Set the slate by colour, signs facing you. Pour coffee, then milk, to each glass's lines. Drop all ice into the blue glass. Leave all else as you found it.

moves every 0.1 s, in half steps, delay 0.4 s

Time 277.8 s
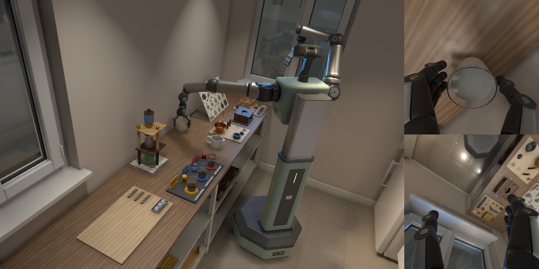C531 R698663811500600499402500481126t500425645i523574647m500574647r477574647e736599744 L484788755501600495401500484095t500557645i523446647m500445647r477445647e535684713

Lt500489500i500510500m500509500r500510500
Lt500490500i500511500m500511500r500511500
Lt500493500i500511500m500511500r500511500
Lt500495500i500512500m500512500r500511500
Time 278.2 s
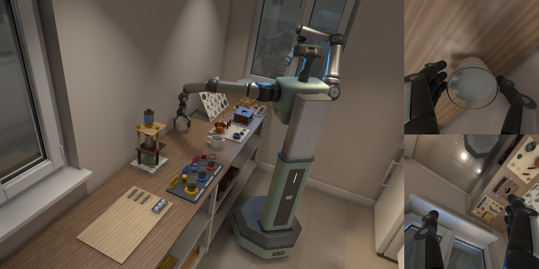C531 R698663810500600499402500481126t500425645i523574647m500574647r477574647e736599744 L484788755501600495401500484092t500555645i523447647m500446647r477446647e535685713

Lt500495500i500512500m500512500r500512500
Lt500498501i500505500m500499500r500505500
Lt500505500i500505500r500505500
Lt500496500i500501500m500503500r500501500
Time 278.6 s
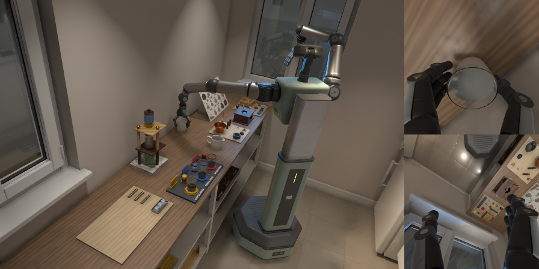C531 R698663810500600499402500481126t500425645i523574647m500574647r477574647e736599744 L484788755501600495401500484072t500546645i523458647m500456647r477457647e535685713

Lt500487499i500506499m500508499r500505499
Lt500479497i500509498m500512498r500508498
L504494498t500479497i500511498m500512498r500509498
L504486498t500479496i500512497m500513498r500510498
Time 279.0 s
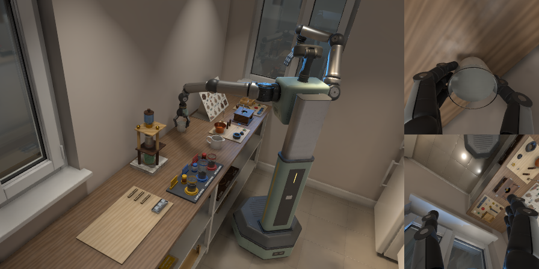C531 R698663810500600499402500481126t500425645i523574647m500574647r477574647e736599744 L484788755501600495401500484070t500546645i523466647m500459647r477466647e535685713

L504476498i500512498m500514498
L504464498t500478496i500511498m500513498
L505460496
L505466496
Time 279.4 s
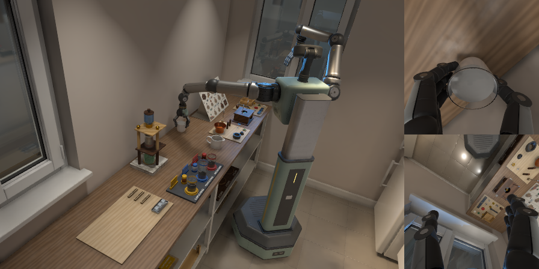C531 R698663811501600499402500481126t500425645i523574647m500574647r477574647e736599744 L484788755501600495401500484065t500543645i523468646m500460647r477468646e535684713

L504478498
L504490498498500501500
hold
hold
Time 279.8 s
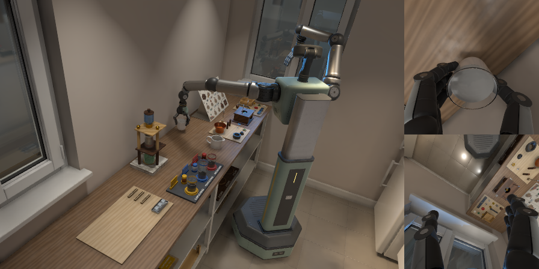C531 R698663810500600499402500481126t500425645i523574647m500574647r477574647e736599744 L484782755501600495401500484065t500543645i523468646m500460647r477468646e534680710

hold
hold
hold
hold
